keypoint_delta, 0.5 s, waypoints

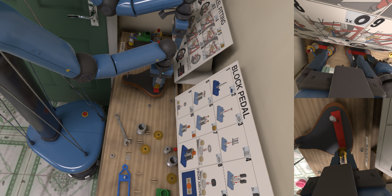R 135 769 558, 0 100 0, 100 0 -3, 23. L 204 641 723, 0 100 0, -3 0 -100, 94. Base. Camera 865, 9 85 52, 99 -11 0

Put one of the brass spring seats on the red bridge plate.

R499529500509500500492499500 L500500500 B500500500
